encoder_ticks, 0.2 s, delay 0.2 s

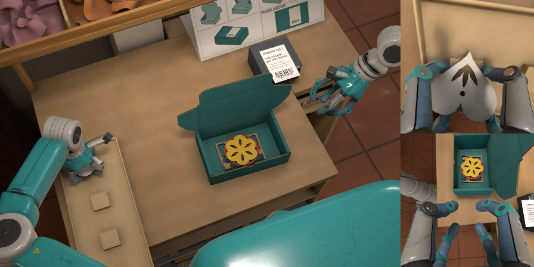R joints 66 82 -59 120 118 -61 95, 389 -218 193, 1 57 -82, 67 -62 -42, 40, tips 0 -27 124, 26 0 123, 0 27 123, -26 0 123. L joints 65 65 -75 84 -92 74 -97, 506 388 21, 0 1 -100, -63 -78 -1, 36, tips 0 33 122, 39 0 123, 0 -16 117, -16 0 117. Torso joints 466. Base. Camera -56 225 1168, 43 -13 -89, -33 -94 -2
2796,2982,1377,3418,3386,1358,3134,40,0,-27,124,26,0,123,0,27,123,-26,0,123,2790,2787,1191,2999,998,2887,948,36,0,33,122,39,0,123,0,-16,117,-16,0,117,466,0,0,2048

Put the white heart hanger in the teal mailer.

2796,2982,1377,3418,3386,1358,3134,41,0,-27,124,27,0,123,0,27,123,-26,0,123,2795,2789,1193,3001,1002,2893,947,21,0,19,118,16,0,117,0,-16,117,-16,0,117,466,0,0,2048
